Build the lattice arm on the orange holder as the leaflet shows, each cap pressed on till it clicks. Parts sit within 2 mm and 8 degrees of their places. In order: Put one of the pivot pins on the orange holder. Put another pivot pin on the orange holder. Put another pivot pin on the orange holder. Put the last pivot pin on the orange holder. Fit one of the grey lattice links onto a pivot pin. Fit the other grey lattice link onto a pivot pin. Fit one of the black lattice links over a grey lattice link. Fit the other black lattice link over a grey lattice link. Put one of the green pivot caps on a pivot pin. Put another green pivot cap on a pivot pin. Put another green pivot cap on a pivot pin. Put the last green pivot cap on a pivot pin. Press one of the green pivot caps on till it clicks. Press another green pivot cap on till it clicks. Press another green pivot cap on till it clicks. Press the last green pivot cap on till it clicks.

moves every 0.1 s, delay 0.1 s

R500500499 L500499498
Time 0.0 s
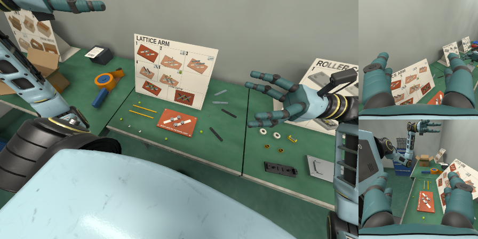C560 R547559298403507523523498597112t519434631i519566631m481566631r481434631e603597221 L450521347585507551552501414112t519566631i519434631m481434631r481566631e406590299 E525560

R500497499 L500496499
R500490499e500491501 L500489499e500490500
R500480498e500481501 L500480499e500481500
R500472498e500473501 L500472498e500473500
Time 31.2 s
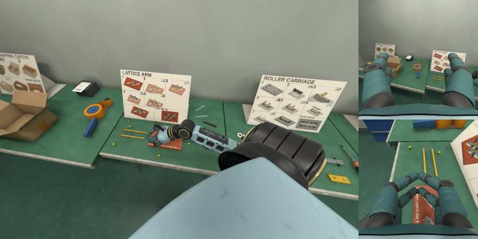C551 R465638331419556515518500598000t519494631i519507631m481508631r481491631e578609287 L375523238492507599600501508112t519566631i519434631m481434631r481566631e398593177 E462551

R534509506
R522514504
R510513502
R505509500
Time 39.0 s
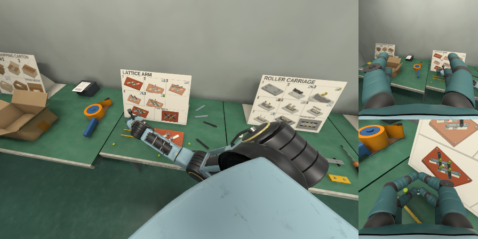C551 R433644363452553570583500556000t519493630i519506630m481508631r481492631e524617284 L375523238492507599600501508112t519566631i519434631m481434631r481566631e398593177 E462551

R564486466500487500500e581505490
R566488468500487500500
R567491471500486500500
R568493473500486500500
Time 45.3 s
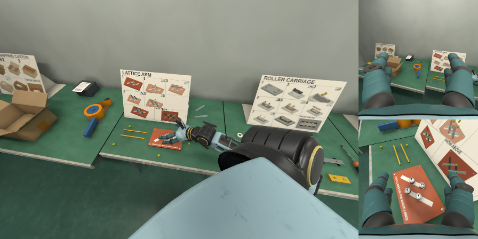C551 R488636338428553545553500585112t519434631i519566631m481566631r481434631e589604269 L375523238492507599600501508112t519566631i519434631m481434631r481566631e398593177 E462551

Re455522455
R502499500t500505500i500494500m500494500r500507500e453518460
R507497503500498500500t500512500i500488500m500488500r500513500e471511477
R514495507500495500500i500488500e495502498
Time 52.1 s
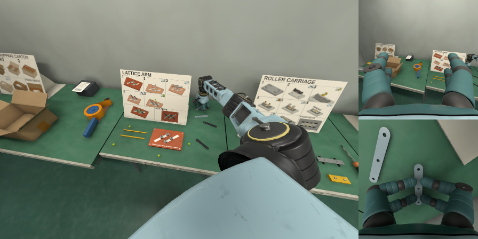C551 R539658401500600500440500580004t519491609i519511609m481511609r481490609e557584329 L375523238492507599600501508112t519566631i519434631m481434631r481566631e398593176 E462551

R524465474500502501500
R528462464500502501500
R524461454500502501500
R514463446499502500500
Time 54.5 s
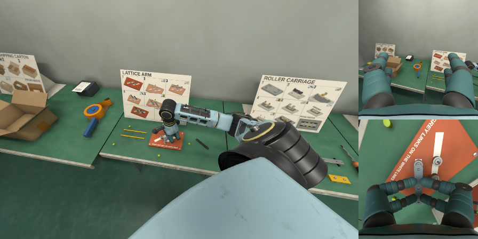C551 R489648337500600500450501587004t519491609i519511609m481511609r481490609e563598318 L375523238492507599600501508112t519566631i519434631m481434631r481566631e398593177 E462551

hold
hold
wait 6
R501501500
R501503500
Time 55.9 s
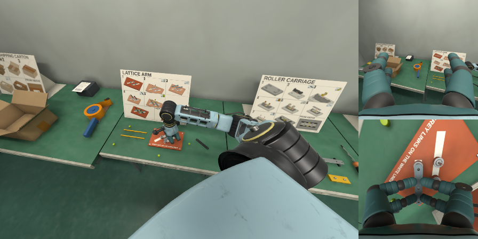C551 R489651337500600500450500587004t519491609i519511609m481511609r481491609e563599318 L375523238492507599600501508112t519566631i519434631m481434631r481566631e398593177 E462551

R501509500
R501506500
hold
R501501499
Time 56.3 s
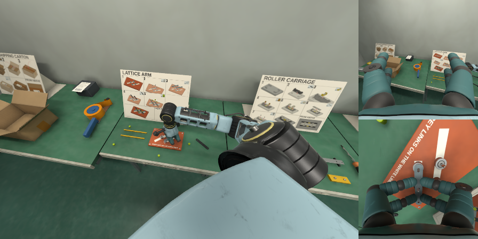C551 R489653337500600500450500587004t519491609i519511609m481511609r481491609e563599317 L375523238492507599600501508112t519566631i519434631m481434631r481566631e398593177 E462551

hold
hold
Rt500502499i500497498m500497498r500502499
R501498500t500500499i500500499m500500499r500501500
R501492500500499500500t500498500i500502500m500502500r500498500
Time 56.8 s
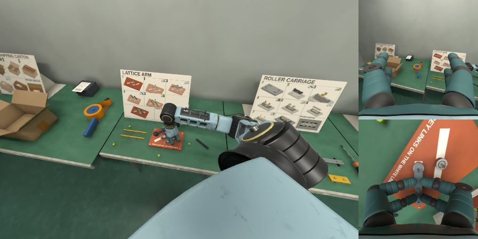C551 R489654337500600500450500587004t519491609i519511609m481511609r481490609e563600317 L375523238492507599600501508112t519566631i519434631m481434631r481566631e398593177 E462551

R502485500500497500500t500495500i500505500m500505500r500495500
R506480501500489500500t500492500i500507500m500507500r500492500
R512479503500480500500
R520481506500471500500t500496500
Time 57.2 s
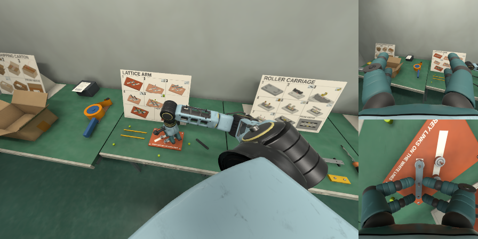C551 R490649337500600500444500583015t519485609i519515609m481515609r481486609e563598318 L375523238492507599600501508112t519566631i519434631m481434631r481566631e398593177 E462551

R528484510500465500500
R532488512500462500500
R534491514500461500500
R534494516500461500500
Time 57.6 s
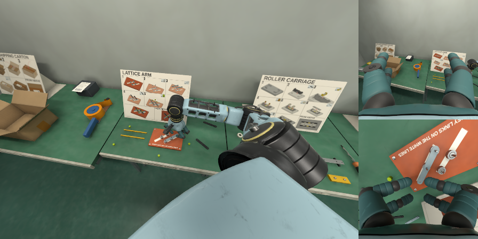C551 R498644340500600500417500556019t519482609i519518609m481518609r481483609e571591320 L375523238492507599600501508112t519566631i519434631m481434631r481566631e398593177 E462551

R534496518500461500500
R533497520500461500500
R532498521500461500500
R531498522500461500500
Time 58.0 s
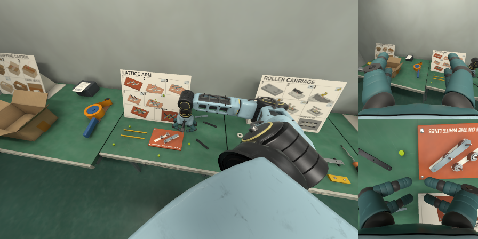C551 R509643346500600500401500514019t519482609i519518609m481518609r481483609e580582320 L375523238492507599600501508112t519566631i519434631m481434631r481566631e398593177 E462551

R530498523500461500500
R530499524500461499500
R529500525500461499500
R528501526501461500500
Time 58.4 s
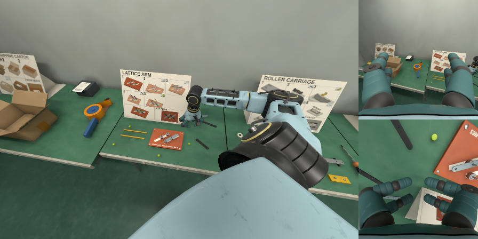C551 R519642354500600500405500470019t519482609i519518609m481518609r481482609e586573320 L375523238492507599600501508112t519566631i519434631m481434631r481566631e398593177 E462551

R526501527501460500500
R525502528501460500500
R524502529501460500500
R523503529500461500500
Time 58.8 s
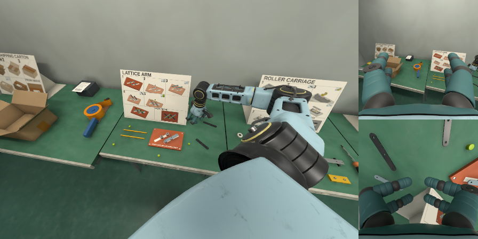C551 R527643363500600500427500431019t519482609i519518609m481518609r481482609e588569320 L375523238492507599600501508112t519566631i519434631m481434631r481566631e398593177 E462551

R522504530501461500500
R520506531501461500500
R518508531501461500500
R515512530501461499500
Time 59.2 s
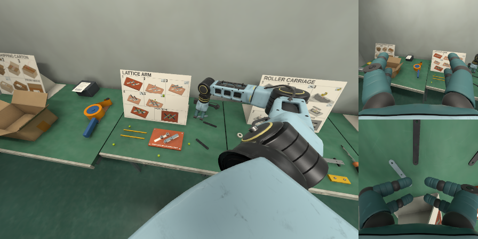C551 R534645373499600499464499407020t519482609i519518609m481518609r481482609e587569320 L375523238492507599600501508112t519566631i519434631m481434631r481566631e398593177 E462551

R512516527501463499500
R508518519501470499500
R505517511501478500500
R502513504
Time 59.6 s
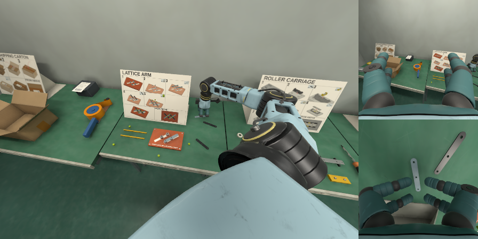C551 R538650381500600499503499400020t519482609i519518609m481518609r481482609e583575322 L375523238492507599600501508112t519566631i519434631m481434631r481566631e398593177 E462551

R501508500501494500500
hold
hold
hold
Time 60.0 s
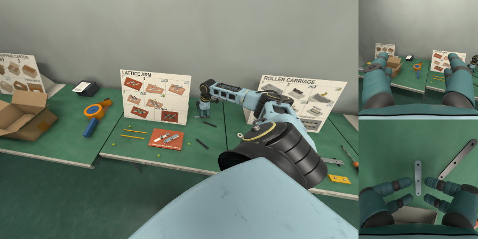C551 R539653382500600500511500401020t519482609i519518609m481518609r481482609e581577322 L375523238492507599600501508112t519566631i519434631m481434631r481566631e398593177 E462551

hold
R500506499t500497500i500502500m500502500r500497500
R501512499500499500500
R500518499t500498500
R500519499
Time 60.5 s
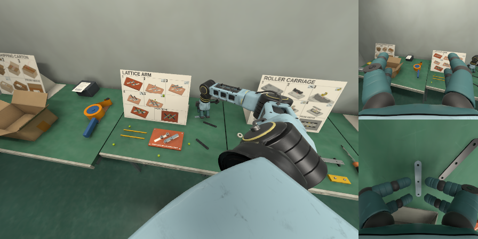C551 R538654382500600500511500401023t519480609i519519609m481519609r481481609e581577322 L375523238492507599600501508112t519566631i519434631m481434631r481566631e398593177 E462551

R500515500
R500509499
hold
R501501499
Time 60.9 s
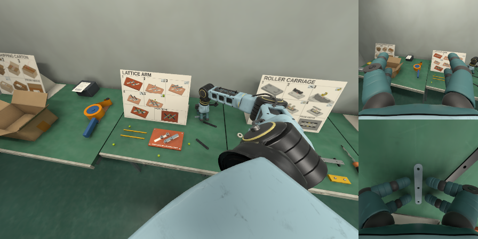C551 R538660382500600499511499401024t519480609i519520609m481520609r481480609e579580322 L375523238492507599600501508112t519566631i519434631m481434631r481566631e398593177 E462551

hold
hold
Rt500505500i500495500m500495500r500505500
hold
Rt500505500
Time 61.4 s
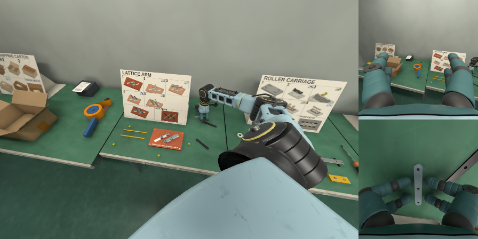C551 R539660382500600500512500401020t519482609i519518609m481518609r481481609e579580322 L375523238492507599600501508112t519566631i519434631m481434631r481566631e398593177 E462551

Rt500505500i500495500m500495500r500505500
Rt500505500i500495500m500495500r500505500
Rt500505500m500495500
Rt500505500i500495500m500495500r500505500
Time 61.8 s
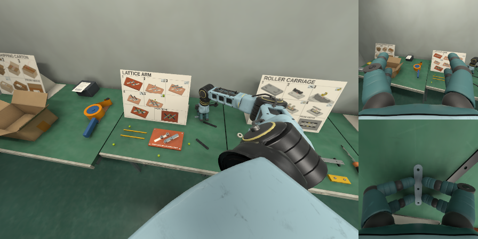C551 R539660382500600500511500401008t519488609i519513609m481513609r481487609e579580322 L375523238492507599600501508112t519566631i519434631m481434631r481566631e398593177 E462551

Rt500499500i500500501m500495500r500505500
Rt500499500i500501500m500501500r500505500
Rt500501500i500499500m500499500r500501500
Rt500503499i500497498m500497498r500503498
Rt500504498i500494497m500494497r500504497
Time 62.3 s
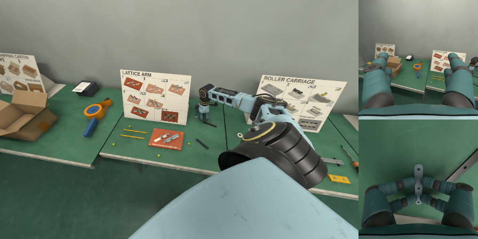C551 R538660382500600500511500401006t519489609i519511609m481511609r481491609e579580322 L375523238492507599600501508112t519566631i519434631m481434631r481566631e398593177 E462551

Rt500503498
hold
R501500499
R500494499
R500486497500499500500
R499476489500498500500
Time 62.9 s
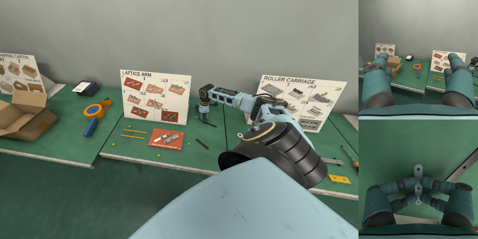C551 R538659382500600500511500401004t519490609i519511609m481510609r481490609e579580322 L375523238492507599600501508112t519566631i519434631m481434631r481566631e398593177 E462551

R497470478500496500500
R494469462500494500500
R490472448500492500500
R482477439499491500500
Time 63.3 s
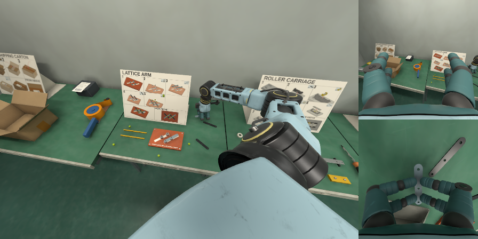C551 R537650374500600501516501401004t519490609i519511609m481510610r481490609e585573320 L375523238492507599600501508112t519566631i519434631m481434631r481566631e398593177 E462551

R473481437499491500500
R461485442498491500500
R451489449498491501500
R442492458499490501500
